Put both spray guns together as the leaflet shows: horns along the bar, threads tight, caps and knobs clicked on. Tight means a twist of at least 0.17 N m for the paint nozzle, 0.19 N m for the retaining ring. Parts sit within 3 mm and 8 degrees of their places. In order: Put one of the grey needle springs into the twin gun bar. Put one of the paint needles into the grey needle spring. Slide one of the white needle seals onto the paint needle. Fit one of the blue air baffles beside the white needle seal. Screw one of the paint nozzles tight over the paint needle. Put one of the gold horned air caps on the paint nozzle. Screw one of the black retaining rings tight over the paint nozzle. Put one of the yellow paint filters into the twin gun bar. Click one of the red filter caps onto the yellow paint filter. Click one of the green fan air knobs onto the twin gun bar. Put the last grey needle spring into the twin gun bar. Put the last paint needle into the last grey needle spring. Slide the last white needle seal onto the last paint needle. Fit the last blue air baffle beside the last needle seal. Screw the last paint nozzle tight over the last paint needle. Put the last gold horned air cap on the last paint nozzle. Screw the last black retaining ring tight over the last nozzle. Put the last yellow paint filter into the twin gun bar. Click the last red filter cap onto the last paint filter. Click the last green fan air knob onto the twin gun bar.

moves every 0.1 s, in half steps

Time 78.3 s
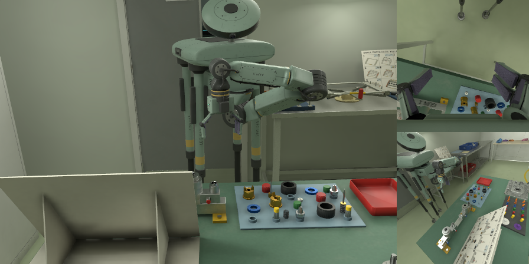C519 R514608558500600500596500527120e601568573

hold
B502497500
B507490500
B514481500
B521472500
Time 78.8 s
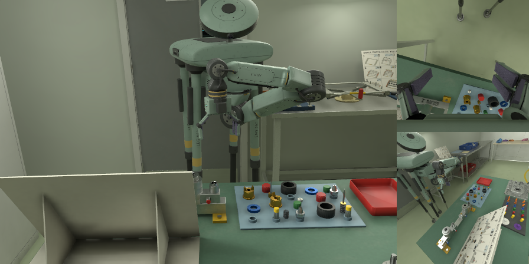C519 R510608553500600500596500528120e598568570

B525467500
B527463500
B527463501
B525466501
B521472500
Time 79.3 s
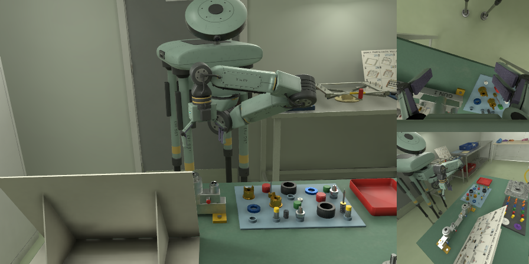C519 R497608535500600500596500528120e584568552

B514481500
B507490500
hold
hold
hold
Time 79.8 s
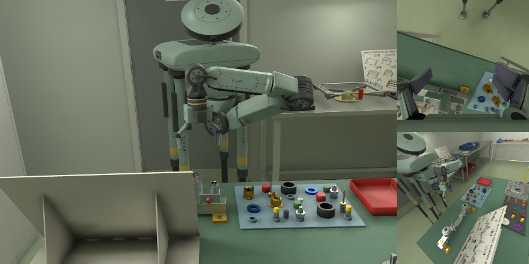C519 R494608532500600500596500528120e580568547

hold
hold
R511484488500492500460
R527472473500484500460
R550470450500472500460
R569480432500466500460
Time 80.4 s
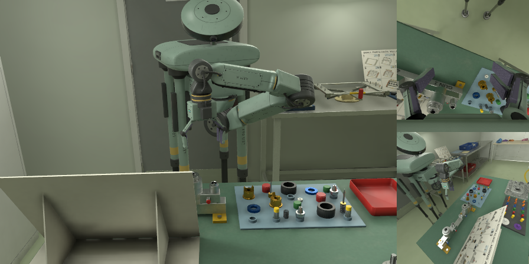C519 R499603526500600500593500538109e583568550

R578490422500464500460
R583496418500462500460
R581502419499462498460e518504526
R583508418499462498460e515502522
R583512418499462498460
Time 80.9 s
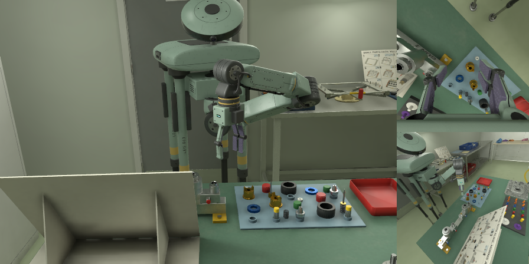C519 R520603505499600501575500566064e588571557

R581514419499462498461
R581518419499460498500
R581520419499460498500
R580526418497462497500
R577532420496462498500
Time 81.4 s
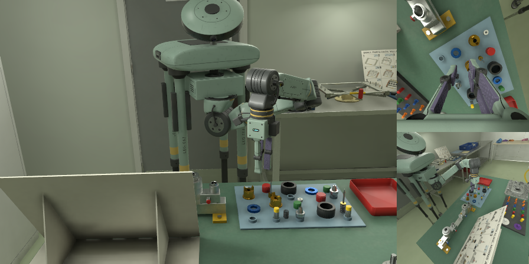C519 R541607485499600501548499588025e589573556

R571540425497464500500
R564546436499466498500
R542548456499476498500
R520544477499484498500
R505526491
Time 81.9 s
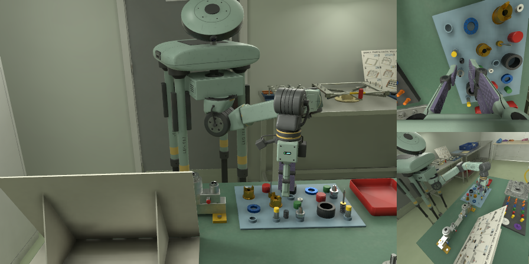C519 R554619471499600501525499597025e588578552

hold
hold
hold
R500522500
R502546499
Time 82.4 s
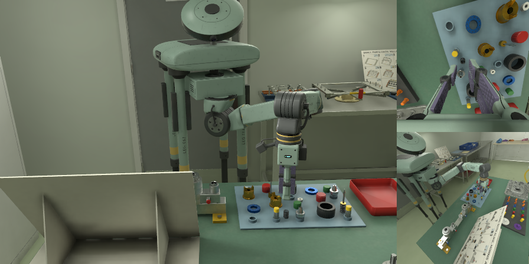C519 R554621471500600500524500597025e589579552

R502562499
R499554498
R500540500
R500526500497500500484
R500514500
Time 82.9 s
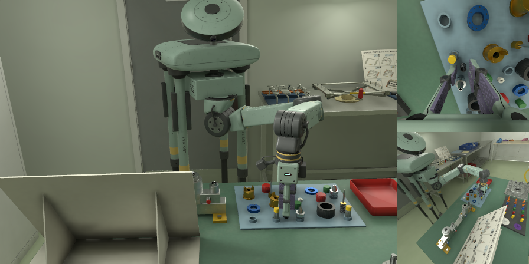C519 R554633471500600500524500597025e591585552

R500506500500500500500
hold
R500500500
hold
hold
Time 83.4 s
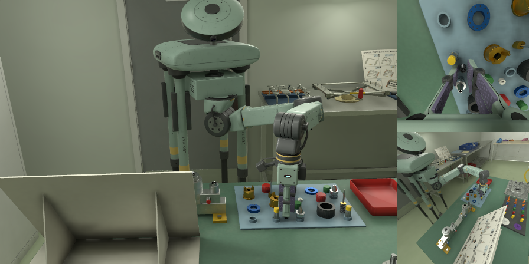C519 R554634471500600500524500597015e591586552

hold
hold
R500476500
R498450501
R488420502500506500500
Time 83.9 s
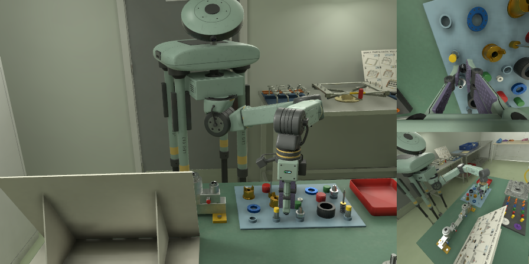C519 R554629471500600500524500597013e591583552

R477408503500512500500
R452406508500518500500
R432418514500520500500
R413434516500522500500
R406444517500522500500
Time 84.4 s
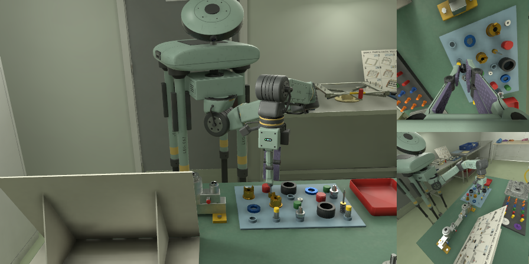C519 R541607473500600499539501592013e584573549

R400454516500522500500
R397458519501522502500
R393464520503522500500
R393466520500522500500
R393474520500522500500
